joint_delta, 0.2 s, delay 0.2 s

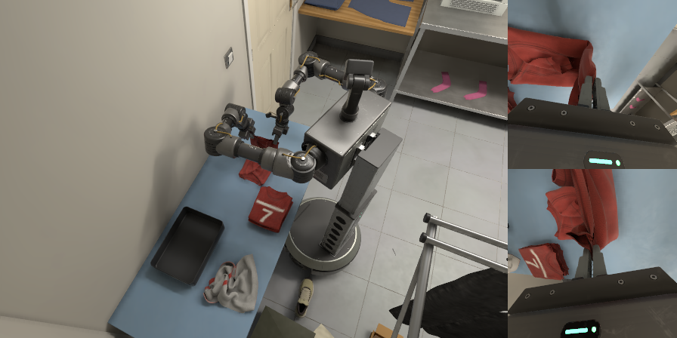R joints 82 7 -96 113 -67 -16 -8, 393 43 170, 2 33 -94, 34 -89 -31, 5. L joints 90 25 -106 97 -57 7 3, 520 98 169, -4 -32 -95, 35 -89 29, 4. Torso joints 847. Base. Camera -279 815 1573, 39 -34 -85, -73 -68 -6

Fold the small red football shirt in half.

R499526500526497488523495 L503464495473504512487496 B500500526
